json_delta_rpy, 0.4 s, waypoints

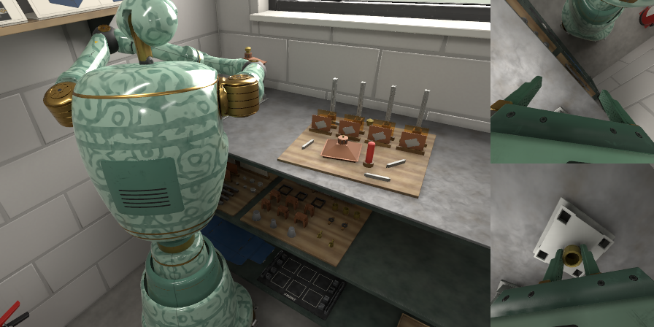R 586 -69 907, 0 0 -100, -16 99 0, 32. L 342 -70 989, 0 -1 -100, 0 100 -1, 110. Base. Camera -786 -286 1497, 84 4 -54, 1 -100 -6

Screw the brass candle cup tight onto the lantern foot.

{"right": {"position": {"x": 0.7, "y": -0.9, "z": 0.4}, "rotation": {"roll": -0.5, "pitch": -0.5, "yaw": -8.1}, "grip": 0.00}, "left": {"position": {"x": 0.5, "y": -0.5, "z": 0.2}, "rotation": {"roll": 0.6, "pitch": -0.1, "yaw": 0.0}}, "base": {"forward": 0.2, "left": -0.2, "turn_left": 0.0}}
